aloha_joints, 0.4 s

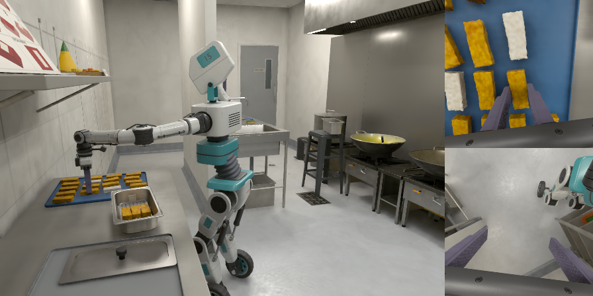R joints 153 -17 89 90 28 105 97, 233 -452 423, 0 0 -100, 0 100 0, 128. L joints 80 75 -81 65 -92 87 -142, 442 606 30, 0 0 -100, -75 66 0, 34. Torso joints 353. Base. Camera -719 1567 555, 41 -88 -23, -91 -42 -1
[1.388, 1.304, -1.418, 1.133, -1.600, 1.526, -2.471, 0.27, 2.667, -0.295, 1.559, 1.573, 0.490, 1.836, 1.697, 1.00, 0.353, 0.000, 0.000, 0.000]

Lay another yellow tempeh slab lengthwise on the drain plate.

[1.388, 1.304, -1.418, 1.133, -1.600, 1.526, -2.471, 0.24, 2.667, -0.295, 1.559, 1.573, 0.490, 1.836, 1.697, 1.00, 0.353, 0.000, 0.000, 0.000]
